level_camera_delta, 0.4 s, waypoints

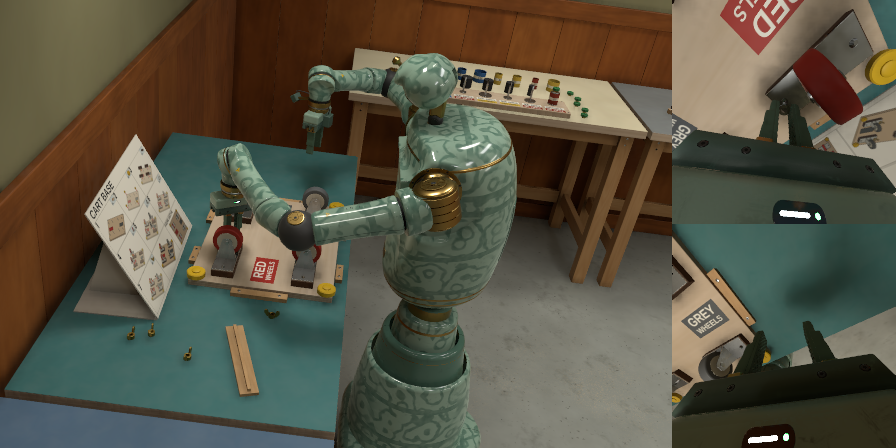R 38 916 2019, -1 100 0, 35 0 94, 52. L -156 1001 1611, 1 100 1, -87 1 -49, 14. Base. Camera 1073, 6 50 86, 99 -12 0

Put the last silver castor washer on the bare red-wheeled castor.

R500500500 L500505499500500500486 B500500500
